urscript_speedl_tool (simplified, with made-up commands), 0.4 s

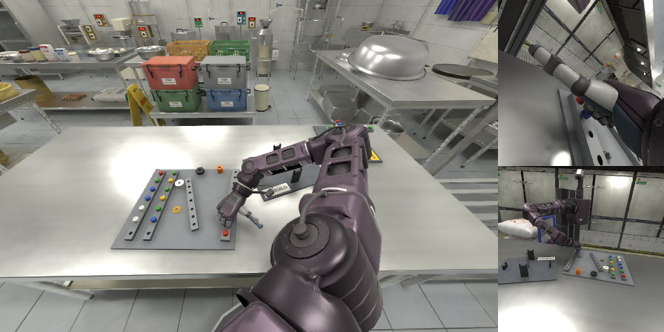R -64 513 248, -20 95 -26, -56 -33 -76, 1, tips 103 21 37, 17 35 54, 5 34 53, -8 32 49, -17 32 45. Base. Head -52 44. Camera 532, 0 70 72, 100 0 0

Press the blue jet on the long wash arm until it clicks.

speedl(in_tool([0.000, -0.006, 0.011, 0.00, 0.00, 0.00]), a=5)
rq_move(252)
set_thumb([0.000, 0.000, 0.000])
set_index([0.000, 0.000, 0.000])
set_middle([0.000, 0.000, 0.000])
set_ring([0.000, 0.000, 0.000])
set_little([0.003, 0.002, 0.000])
set_base([0.000, 0.000, 0.000])
set_head([0.00, 0.00])
